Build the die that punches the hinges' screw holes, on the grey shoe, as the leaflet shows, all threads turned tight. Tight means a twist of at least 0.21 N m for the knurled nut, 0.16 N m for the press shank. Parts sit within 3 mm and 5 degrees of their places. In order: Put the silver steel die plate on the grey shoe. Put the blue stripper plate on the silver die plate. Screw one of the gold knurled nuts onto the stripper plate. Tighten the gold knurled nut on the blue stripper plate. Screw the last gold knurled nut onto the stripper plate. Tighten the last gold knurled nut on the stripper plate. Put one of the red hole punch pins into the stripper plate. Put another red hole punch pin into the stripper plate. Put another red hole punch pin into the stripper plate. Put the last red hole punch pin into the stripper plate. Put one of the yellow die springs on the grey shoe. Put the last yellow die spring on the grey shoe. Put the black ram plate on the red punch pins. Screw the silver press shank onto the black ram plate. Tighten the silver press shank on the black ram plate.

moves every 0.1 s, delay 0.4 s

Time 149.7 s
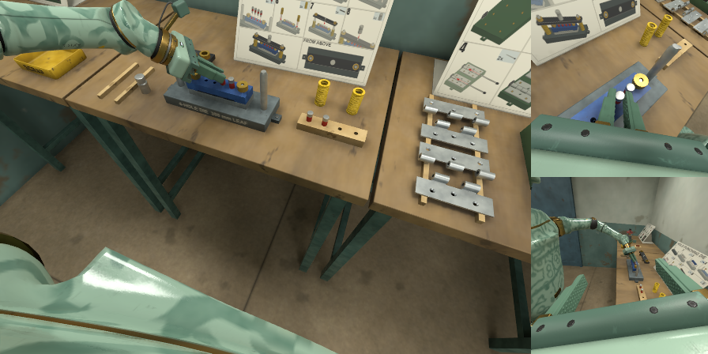C557 R595526296409509540536469588110e620574231 L474599391573564524531501405014e399537319

L500500500500500500510
L500500500500500500509
hold
hold
hold
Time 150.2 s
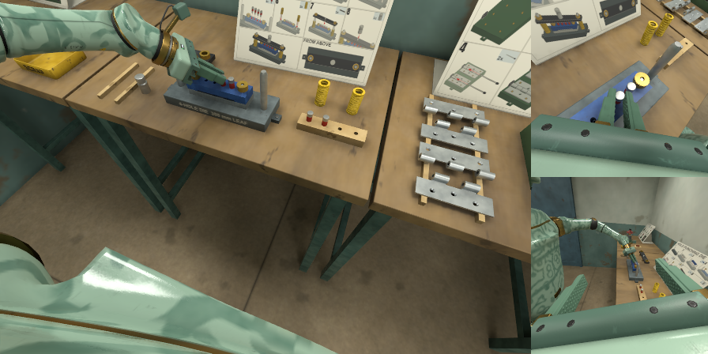C557 R595526296409509540536469588110e620574231 L474599391573564525531501405014e399537319

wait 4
L500490499
L501479499
L506472497
L515470494500502500500
L528473489500504501500e509481505
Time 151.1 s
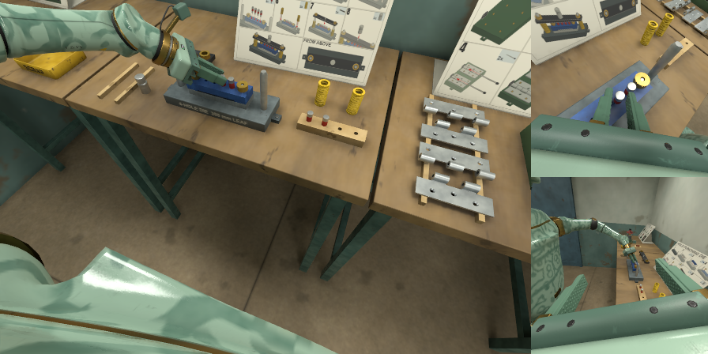C557 R595526296409509540536469588110e620574231 L474600391573564525531501405023e399537319

L540477485500506502500
L547482482499507502500
L549488481499507502508
L549493481500507501500
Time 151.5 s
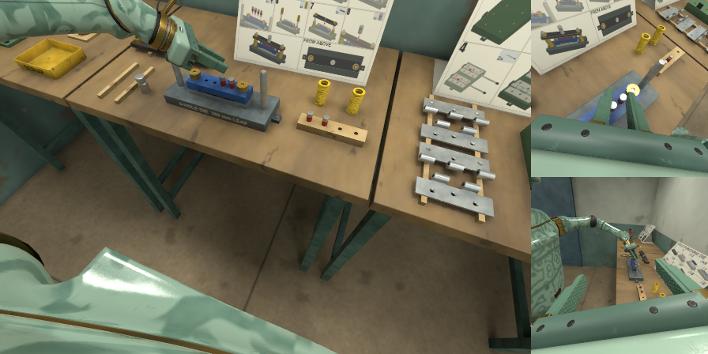C557 R595526296409509540536469588110e620574231 L479587389574564523529501404023e400530319

L550497481500507501500
L549505481499507502500e537493514
L547513482500507502500
L544522483500507502500
